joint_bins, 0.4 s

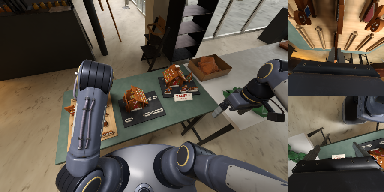R joints 23 -23 -5 114 -20 81 -26, 215 -394 1119, 0 0 -100, 0 100 0, 110. L joints -34 59 -54 93 -14 48 110, 481 332 902, -12 56 -82, -98 -21 0, 8. Torso joints 533. Base. Camera 45 -10 1538, 59 -7 -81, -12 -99 0

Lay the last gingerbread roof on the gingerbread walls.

128 128 128 128 128 128 128 255 123 120 125 129 125 134 124 1 128 128 128 128
